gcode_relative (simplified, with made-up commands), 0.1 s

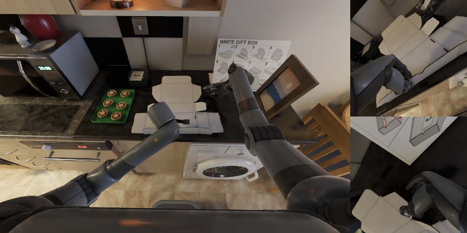R 740 -181 57, 11 94 -31, 38 -33 -86, 51, tips 17 13 123, 27 81 124, 6 81 124, -13 40 67. L 466 38 50, -14 0 -99, -99 -3 14, 0, tips 16 -37 123, 24 -50 123, 6 -51 123, -14 -43 56. Base. Head 1 52. Camera 123 1 590, 61 1 -79, 1 -100 0

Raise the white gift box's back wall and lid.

T1 G91 G1 X2.4 Y9.4 Z0.5 A-0.2 B-0.3 C0.5 S51.6
T2 G91 G1 X0.0 Y0.0 Z0.0 A0.0 B0.0 C0.0 S0.3
